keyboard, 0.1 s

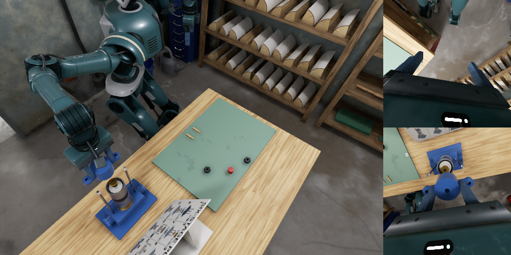R -250 620 333, 0 100 0, -63 0 -78, 59. L 5 664 1082, 0 100 0, 16 0 99, 110. Base. Camera 937, 2 79 61, 100 -2 0

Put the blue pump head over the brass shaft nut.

R> d6 f8 s5 x10
